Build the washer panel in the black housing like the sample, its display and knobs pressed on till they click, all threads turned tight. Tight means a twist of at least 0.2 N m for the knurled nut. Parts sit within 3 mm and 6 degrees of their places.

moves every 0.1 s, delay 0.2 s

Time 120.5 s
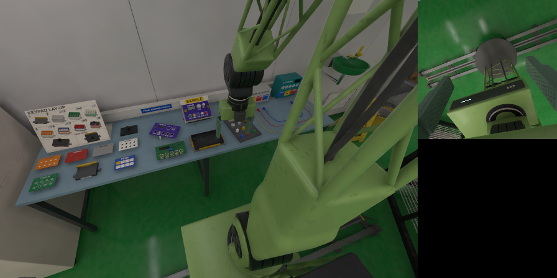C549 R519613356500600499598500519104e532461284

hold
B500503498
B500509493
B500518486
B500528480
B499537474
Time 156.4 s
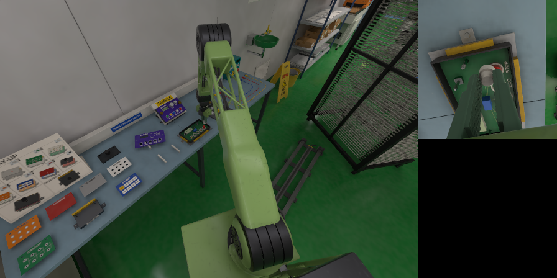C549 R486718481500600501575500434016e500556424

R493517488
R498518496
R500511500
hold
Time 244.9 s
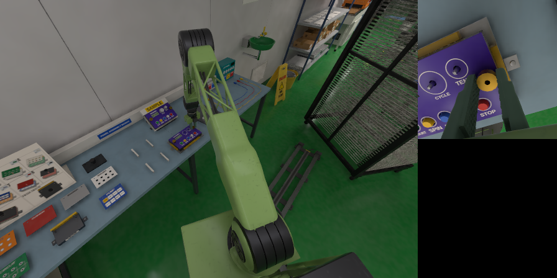C549 R465725473500600500586500550024e483559421

R500502500500541500500
R500502500500541500500
R500502500500541500500
R500502500500541500500
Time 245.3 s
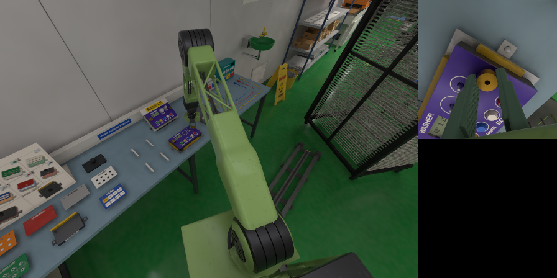C549 R466725473500600500600500498024e483559421

R500502500500541500500
R500502500500541501500
R500502500500541501500
R500502500500541500500
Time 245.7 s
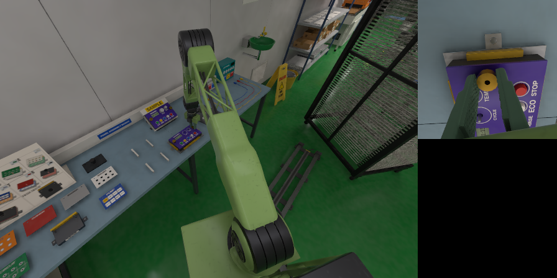C549 R466725473500600500580500440024e483559421

R500502500500541500500
R500502500500541500500
R500502500500541500500
R500502500500541500500
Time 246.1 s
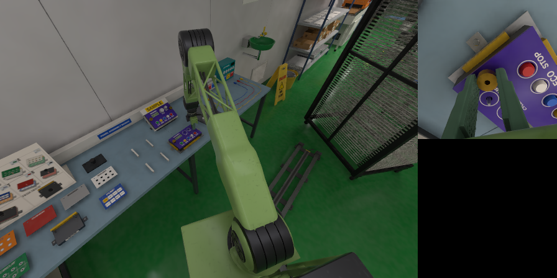C549 R465725473500600500530500405024e483559421

R500502500500541500500
R500502500500541500500
R500502500500541500500
R500502500500541500500
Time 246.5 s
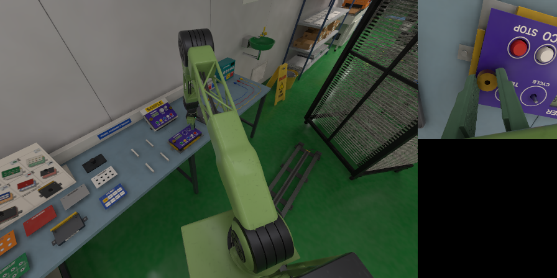C549 R466725473500600500469500405024e483559421

R500502500500541500500
R500502500500538500500
R500502500500524500500
hold
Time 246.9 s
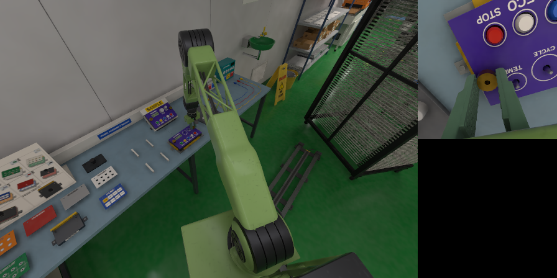C549 R466725473500600500420500440024e483559421

hold
hold
R500502500500483500510
R500502500500466500508
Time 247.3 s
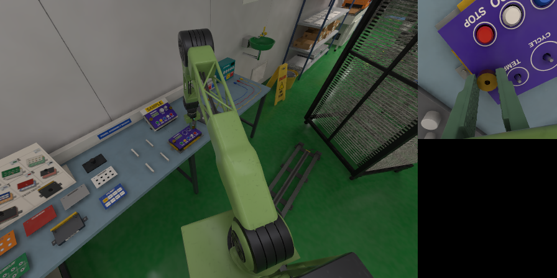C549 R466725473500600500412500452024e483559422

R500502500500460500500
R500500500500459500500
R500499500500459500500
R500499500500460500500
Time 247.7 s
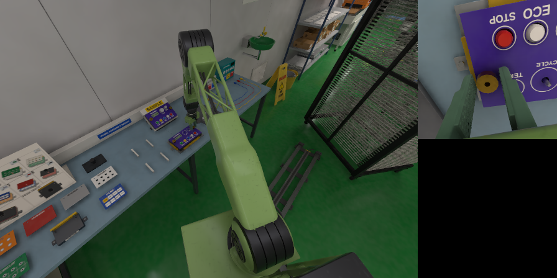C549 R466726473500600500445500416032e483560422

R500500500500460500500
R500500500500459500500
R500500500500459500500
R500500500500460500500
